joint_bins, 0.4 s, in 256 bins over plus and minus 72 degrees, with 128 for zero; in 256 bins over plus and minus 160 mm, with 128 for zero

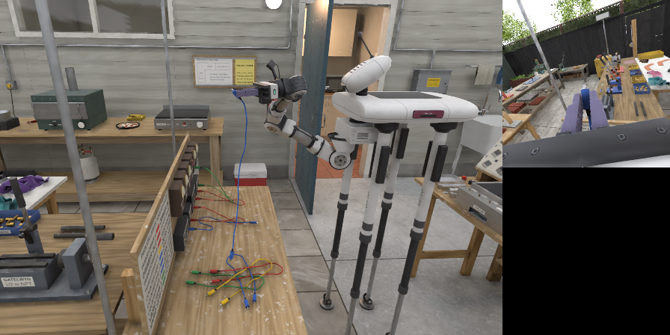R joints 12 115 -53 94 -141 86 60, 750 324 731, 96 28 -7, 28 -96 -2, 13. Torso joints 675. Base. Camera 806 1383 889, -9 -92 -37, -100 9 1

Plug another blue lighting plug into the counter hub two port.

128 128 128 128 128 128 128 0 128 128 128 128
